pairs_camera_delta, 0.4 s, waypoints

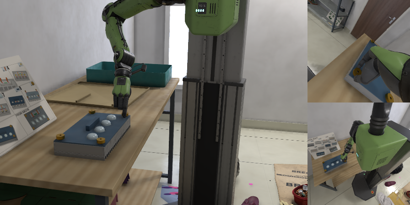R -113 39 1252, -1 96 27, -6 27 -96, 11, tips 12 30 125, 17 66 126, 7 45 69, -10 41 61. Base. Camera 461, 2 -96 -28

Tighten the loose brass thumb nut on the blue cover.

position x=+0 y=+0 z=+0 rotation rx=+0.0 ry=+0.1 rz=+0.0 grip=+7 thumb thumb_x=+4 thumb_y=-6 thumb_z=+0 index index_x=-3 index_y=+5 index_z=+0 middle middle_x=+0 middle_y=+0 middle_z=+0 ring ring_x=+0 ring_y=+0 ring_z=+0 | base forward=+0 left=+0 turn_left=+0.0
